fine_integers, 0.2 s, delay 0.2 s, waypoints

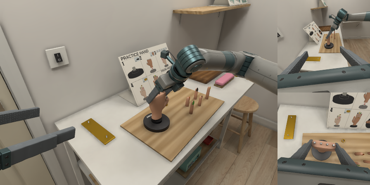R 639 -226 164, 56 -9 -82, -16 -99 0, 88. L 609 211 311, 18 -92 -36, -98 -19 0, 128. Base. Camera 257 271 555, 61 -61 -51, -72 -70 -3
63929,-22589,16412,29436,-2334,9207,8770,60939,21127,31053,16414,-13471,11257,12800,0,0,0

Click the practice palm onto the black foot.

63929,-22589,14012,29498,-2364,9209,7774,60930,21051,31066,16415,-13478,11264,12800,-19,81,1
